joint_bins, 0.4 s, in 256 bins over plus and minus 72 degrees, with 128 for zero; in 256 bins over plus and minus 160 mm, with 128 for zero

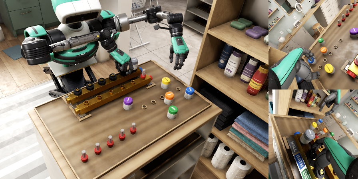R joints 133 18 -92 119 79 -70 74, 397 118 944, 1 0 -100, 82 57 1, 33, tips 14 25 123, 24 72 125, 6 73 125, -9 40 63, -21 39 57. L joints 136 70 -97 98 97 -73 11, 575 306 1023, 0 -1 -100, -94 33 0, 47, tips 15 -16 124, 24 -78 125, 6 -78 125, -10 -40 66, -21 -39 59. Torso joints 132. Base. Camera 1216 -487 1707, -57 49 -66, 60 80 6

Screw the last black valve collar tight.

139 103 124 111 142 93 192 48 128 130 128 128 125 127 128 125 128 127 128 125 128 129 127 128 128 128 128 128 128 128 126 128 128 128 128 128 128 128 128 128 128 128 128 128 128 128 128 128 128 128
